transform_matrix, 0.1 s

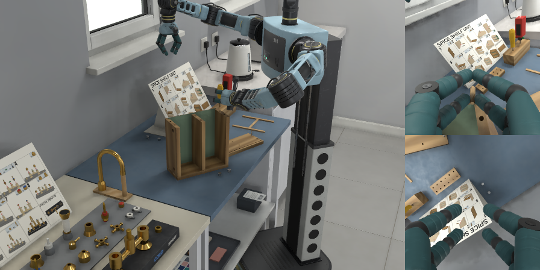R 474 -329 1272, 0 0 -100, 99 13 0, 26, tips 19 -21 131, 19 21 131, -19 21 131, -19 -21 131. L 323 -67 1124, 12 -95 -28, -95 -3 -32, 0, tips 19 6 130, 19 -7 130, -19 -10 131, -19 10 130. Base. Camera 1009 1744 1869, -29 -86 -43, -95 32 0
right matrix: -0.135 0.991 0.000 0.474 0.991 0.135 -0.005 -0.329 -0.005 0.000 -1.000 1.272; gripper: 0.026; thumb: 0.019 -0.021 0.131; index: 0.019 0.021 0.131; middle: -0.019 0.021 0.131; ring: -0.019 -0.021 0.131
left matrix: -0.294 -0.948 0.122 0.323 -0.304 -0.028 -0.952 -0.067 0.906 -0.317 -0.280 1.124; gripper: 0.000; thumb: 0.019 0.006 0.130; index: 0.019 -0.007 0.130; middle: -0.019 -0.010 0.131; ring: -0.019 0.010 0.130
base: 0.000 0.000 0.000

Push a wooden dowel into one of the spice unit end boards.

right matrix: -0.135 0.991 0.000 0.474 0.991 0.135 -0.006 -0.330 -0.006 -0.001 -1.000 1.271
left matrix: -0.381 -0.924 -0.039 0.326 -0.458 0.225 -0.860 -0.066 0.803 -0.310 -0.509 1.129; thumb: 0.019 0.005 0.130; index: 0.019 -0.003 0.129; middle: -0.019 -0.007 0.129; ring: -0.019 0.007 0.129
